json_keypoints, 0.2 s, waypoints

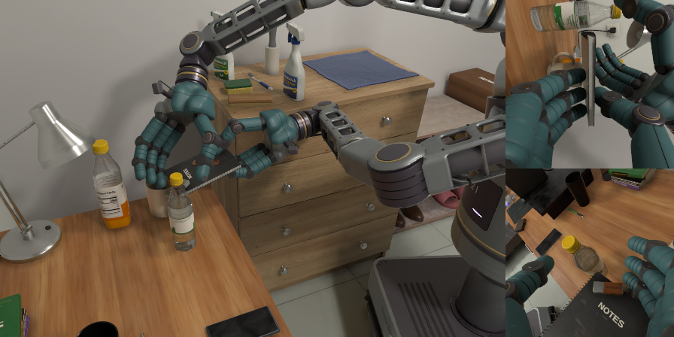R 964 34 193, 14 78 -61, 85 -41 -33, 129, tips 0 -80 232, 37 77 234, 0 77 234, -37 77 234. L 865 -109 153, 91 39 -12, 14 -3 99, 6, tips 0 17 231, 37 -18 234, 0 -17 234, -37 -17 234. Camera 793 871 767, -2 -83 -56, -100 3 -1
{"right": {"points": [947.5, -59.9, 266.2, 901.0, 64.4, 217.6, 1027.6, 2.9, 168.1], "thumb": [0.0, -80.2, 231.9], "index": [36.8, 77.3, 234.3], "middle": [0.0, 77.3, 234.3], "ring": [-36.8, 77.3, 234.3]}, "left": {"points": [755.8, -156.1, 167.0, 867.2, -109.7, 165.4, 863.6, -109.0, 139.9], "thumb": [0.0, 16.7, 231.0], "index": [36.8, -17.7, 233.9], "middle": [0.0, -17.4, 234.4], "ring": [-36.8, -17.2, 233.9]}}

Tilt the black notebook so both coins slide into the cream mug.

{"right": {"points": [947.6, -59.6, 266.2, 900.8, 64.7, 217.7, 1027.8, 3.0, 168.0], "thumb": [0.0, -80.1, 231.6], "index": [36.9, 77.8, 234.3], "middle": [0.0, 77.8, 234.3], "ring": [-36.9, 77.8, 234.3]}, "left": {"points": [756.4, -156.3, 169.7, 867.3, -109.8, 163.8, 864.2, -109.3, 144.0], "thumb": [0.0, -2.6, 222.8], "index": [36.9, -4.0, 228.1], "middle": [0.0, -1.4, 227.4], "ring": [-36.9, -7.1, 229.9]}}
